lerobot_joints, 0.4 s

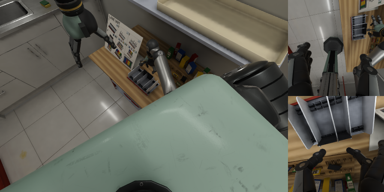R joints 16 3 18 86 -17 -99 -5, 549 -360 116, 4 -3 -100, 100 7 4, 54, tips 0 -36 145, 23 102 129, 0 35 146, -23 102 129. L joints 130 3 -110 92 -71 39 -91, 483 -39 503, 0 0 -100, 0 -100 0, 126, tips 0 76 145, 23 -74 147, 0 -74 147, -23 -74 147. Torso joints 917. Base. Head -31 66. Camera 105 -32 820, 35 -21 -91, -52 -86 0
{"right_j1.pos": 15.7, "right_j2.pos": 3.0, "right_j3.pos": 17.8, "right_j4.pos": 86.1, "right_j5.pos": -17.1, "right_j6.pos": -99.5, "right_j7.pos": -5.5, "right_grip.pos": 43, "right_thumb_x.pos": 0.0, "right_thumb_y.pos": -36.4, "right_thumb_z.pos": 144.8, "right_index_x.pos": 23.0, "right_index_y.pos": 101.7, "right_index_z.pos": 129.2, "right_middle_x.pos": 0.0, "right_middle_y.pos": 35.4, "right_middle_z.pos": 146.4, "right_ring_x.pos": -23.0, "right_ring_y.pos": 102.1, "right_ring_z.pos": 129.3, "left_j1.pos": 130.4, "left_j2.pos": 3.0, "left_j3.pos": -109.9, "left_j4.pos": 92.4, "left_j5.pos": -70.8, "left_j6.pos": 39.5, "left_j7.pos": -91.0, "left_grip.pos": 100, "left_thumb_x.pos": 0.0, "left_thumb_y.pos": 75.7, "left_thumb_z.pos": 144.9, "left_index_x.pos": 23.0, "left_index_y.pos": -74.0, "left_index_z.pos": 146.6, "left_middle_x.pos": 0.0, "left_middle_y.pos": -74.0, "left_middle_z.pos": 146.6, "left_ring_x.pos": -23.0, "left_ring_y.pos": -74.0, "left_ring_z.pos": 146.6, "t1.pos": 916.7, "forward.pos": 0.0, "left.pos": 0.0, "turn_left.pos": 0.0, "pan.pos": -31.1, "tilt.pos": 66.0}

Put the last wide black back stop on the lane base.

{"right_j1.pos": 22.2, "right_j2.pos": 6.1, "right_j3.pos": 34.3, "right_j4.pos": 74.2, "right_j5.pos": -15.9, "right_j6.pos": -97.5, "right_j7.pos": -12.1, "right_grip.pos": 62, "right_thumb_x.pos": 0.0, "right_thumb_y.pos": -49.4, "right_thumb_z.pos": 144.8, "right_index_x.pos": 23.0, "right_index_y.pos": 101.6, "right_index_z.pos": 130.2, "right_middle_x.pos": 0.0, "right_middle_y.pos": 47.4, "right_middle_z.pos": 146.4, "right_ring_x.pos": -23.0, "right_ring_y.pos": 102.0, "right_ring_z.pos": 129.3, "left_j1.pos": 130.4, "left_j2.pos": 3.0, "left_j3.pos": -109.9, "left_j4.pos": 92.5, "left_j5.pos": -70.8, "left_j6.pos": 39.5, "left_j7.pos": -90.9, "left_grip.pos": 100, "left_thumb_x.pos": 0.0, "left_thumb_y.pos": 75.7, "left_thumb_z.pos": 144.9, "left_index_x.pos": 23.0, "left_index_y.pos": -74.0, "left_index_z.pos": 146.6, "left_middle_x.pos": 0.0, "left_middle_y.pos": -74.0, "left_middle_z.pos": 146.6, "left_ring_x.pos": -23.0, "left_ring_y.pos": -74.0, "left_ring_z.pos": 146.6, "t1.pos": 916.7, "forward.pos": 0.1, "left.pos": 0.2, "turn_left.pos": 0.0, "pan.pos": -31.1, "tilt.pos": 65.9}
